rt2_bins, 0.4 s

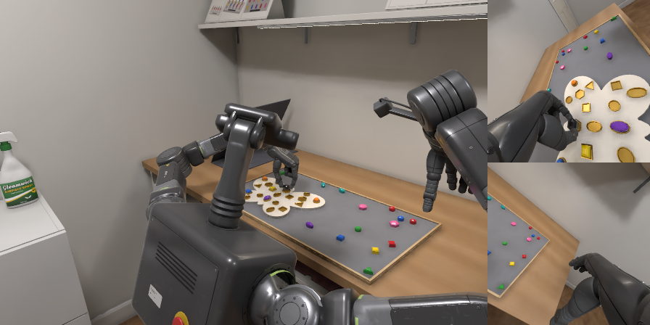R 436 -275 245, 0 0 -100, 100 0 0, 96, tips 15 -12 123, 21 106 124, 4 106 125, -13 107 122, -28 104 102. L 578 270 44, 0 0 -100, -47 88 0, 9, tips 15 -30 124, 16 -63 125, 7 -45 64, -10 -42 58, -22 -41 52. Base. Camera -215 -515 561, 58 73 -36, 77 -63 -6

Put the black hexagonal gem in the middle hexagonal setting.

0 128 128 128 128 128 128 0 128 128 128 128 128 128 128 128 128 128 128 128 128 128 128 128 128 121 128 128 129 255 129 127 128 128 128 128 128 128 128 128 128 128 128 128 128 128 128 128
